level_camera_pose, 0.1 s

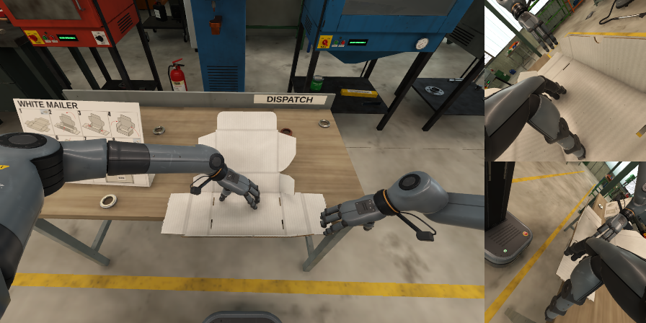R 309 606 255, 9 99 8, -100 9 1, 96, tips 17 -13 122, 29 106 123, 6 107 124, -18 107 121. L -12 647 369, 3 100 1, -98 3 18, 96, tips 17 13 122, 29 -106 123, 6 -107 125, -18 -106 121. Base. Head 0 50. Camera 1464, 0 76 65, 100 0 0
R577651314509599508400509501096t500500500i500500500m500500500r500500500 L497662342503600501402503518096t500500500i500500500m500500500r500500500 B500500500 E500500

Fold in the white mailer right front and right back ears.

R578655304506599512400506501096m500500501 L497666342497600500402497518096i500501501m500494501
